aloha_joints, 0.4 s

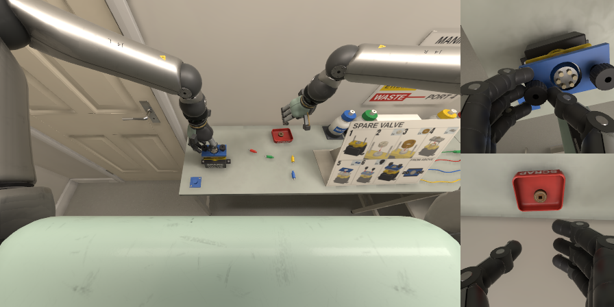R joints 107 49 -118 107 -62 -12 50, 597 -276 169, 36 -3 -93, -9 99 -6, 35, tips 0 -27 145, 23 25 146, 0 26 147, -23 25 146. L joints 114 20 -128 114 -55 9 -111, 462 105 138, 0 1 -100, -34 -94 -1, 21, tips 0 19 145, 23 -13 145, 0 -20 148, -23 -13 145. Torso joints 870. Base. Head 0 60. Camera 122 -2 679, 50 0 -87, 0 -100 0
[1.990, 0.354, -2.233, 1.988, -0.964, 0.166, -1.937, 0.17, 0.000, 0.019, 0.145, 0.023, -0.013, 0.145, 0.000, -0.020, 0.148, -0.023, -0.013, 0.145, 1.870, 0.847, -2.058, 1.872, -1.086, -0.215, 0.881, 0.28, 0.000, -0.027, 0.145, 0.023, 0.025, 0.146, 0.000, 0.026, 0.147, -0.023, 0.025, 0.146, 0.870, 0.000, 0.000, 0.000, 0.000, 1.048]

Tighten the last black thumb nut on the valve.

[2.035, 0.326, -2.295, 1.998, -0.895, 0.185, -2.702, 0.06, 0.000, 0.016, 0.144, 0.023, -0.015, 0.146, 0.000, -0.013, 0.145, -0.023, -0.015, 0.146, 1.872, 0.848, -2.058, 1.873, -1.088, -0.214, 0.882, 0.28, 0.000, -0.027, 0.145, 0.023, 0.025, 0.146, 0.000, 0.026, 0.147, -0.023, 0.025, 0.146, 0.869, 0.000, 0.000, 0.000, -0.002, 1.046]
